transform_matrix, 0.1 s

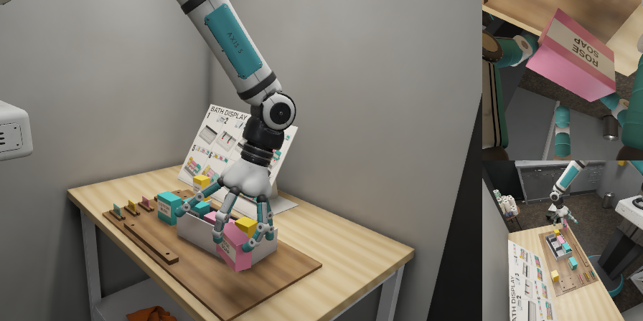R 426 -318 147, -32 11 -94, -58 -80 11, 81, tips 0 -49 146, 98 -32 140, 30 43 147, -26 35 146, -99 -32 141. Base. Camera -63 -767 518, 72 62 -32, 67 -74 4
matrix: 0.745 -0.584 -0.323 0.426 -0.584 -0.804 0.107 -0.318 -0.322 0.109 -0.941 0.147; gripper: 0.081; thumb: 0.000 -0.049 0.146; index: 0.098 -0.032 0.140; middle: 0.030 0.043 0.147; ring: -0.026 0.035 0.146; little: -0.099 -0.032 0.141
base: 0.000 0.000 0.000

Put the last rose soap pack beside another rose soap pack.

matrix: 0.784 -0.526 -0.330 0.452 -0.531 -0.843 0.084 -0.294 -0.323 0.109 -0.940 0.187; gripper: 0.066; thumb: 0.000 -0.043 0.145; index: 0.091 -0.030 0.144; middle: 0.026 0.034 0.146; little: -0.097 -0.031 0.142
